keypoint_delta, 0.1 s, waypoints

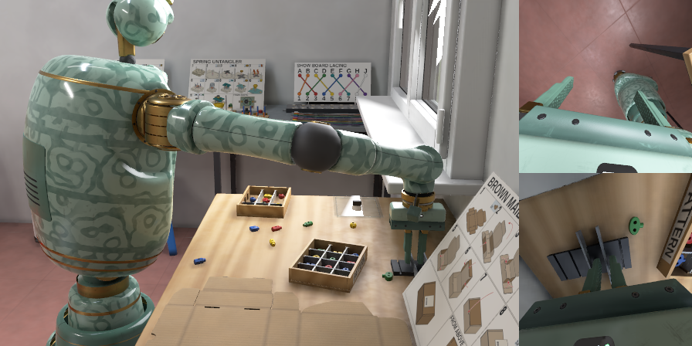R 333 543 1146, 0 100 0, -99 0 11, 16. L -340 442 1812, 0 100 0, 57 0 -82, 110. Base. Camera 574, 0 29 96, 100 1 0

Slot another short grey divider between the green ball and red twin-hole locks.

R501500500482500502514500498 L500500499 B500500500
